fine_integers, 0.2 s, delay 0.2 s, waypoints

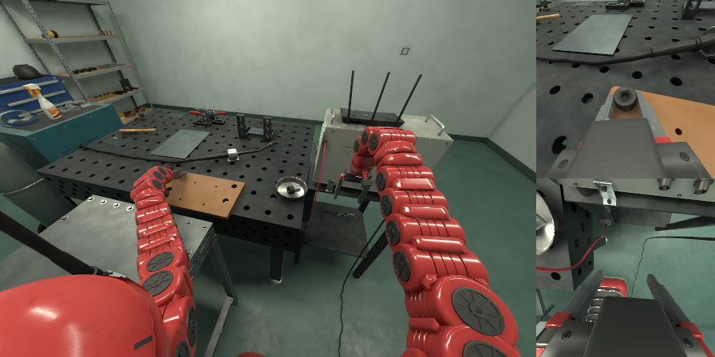R 717 -158 107, 0 0 -100, 0 -100 0, 80. L 746 650 43, 77 28 -57, 34 -94 0, 39. Camera 166 23 631, 73 19 -65, 25 -97 0
71731,-15840,10706,-31403,16,15,8000,74583,65023,4271,-26172,-4559,-13602,3912

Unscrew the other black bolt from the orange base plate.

71672,-15801,10744,-31391,6,0,8000,74467,64990,4829,-23624,-8971,-12402,3040
